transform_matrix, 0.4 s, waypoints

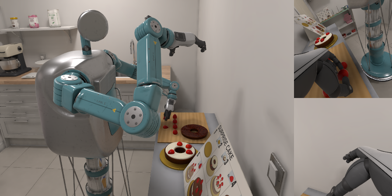R 446 -57 561, 15 77 -62, 98 -3 20, 96, tips 15 -12 123, 21 106 124, 4 106 125. L 350 388 39, -27 -4 -96, -10 99 -1, 13, tips 17 -26 106, 17 -66 108, 7 -44 67. Base. Camera 381 -948 716, -10 93 -37, 100 9 -4
right matrix: -0.130 0.980 0.151 0.446 0.635 -0.035 0.772 -0.057 0.762 0.197 -0.618 0.561; gripper: 0.096; thumb: 0.015 -0.012 0.123; index: 0.021 0.106 0.124; middle: 0.004 0.106 0.125
left matrix: -0.957 -0.100 -0.274 0.350 -0.092 0.995 -0.042 0.388 0.277 -0.015 -0.961 0.039; gripper: 0.013; thumb: 0.017 -0.026 0.106; index: 0.017 -0.066 0.108; middle: 0.007 -0.044 0.067
base: 0.000 0.000 0.000

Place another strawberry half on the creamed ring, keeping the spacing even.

right matrix: -0.130 0.980 0.151 0.446 0.635 -0.035 0.772 -0.057 0.761 0.197 -0.618 0.560
left matrix: -0.858 -0.457 -0.236 0.355 -0.434 0.889 -0.145 0.351 0.276 -0.022 -0.961 0.073; gripper: 0.011; thumb: 0.017 -0.028 0.105; index: 0.018 -0.063 0.107
